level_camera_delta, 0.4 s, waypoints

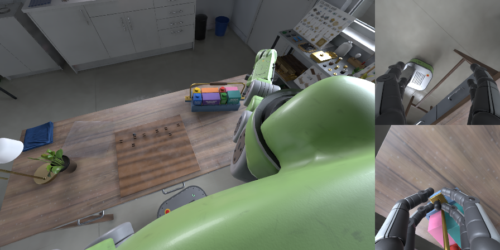R 378 689 621, 0 100 0, -48 0 -88, 12, tips 18 -14 147, 18 14 146, -18 14 147, -18 -15 146. L -533 663 -337, 0 100 0, -84 0 55, 126, tips 18 74 147, 18 -74 147, -18 -74 147, -18 74 147. Base. Head -30 60. Camera 788, 0 87 50, 100 0 0

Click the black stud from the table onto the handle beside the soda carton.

R499501499500500500499t500500501i500499501m500495498r500505499 L500500500500500500500 B500500500
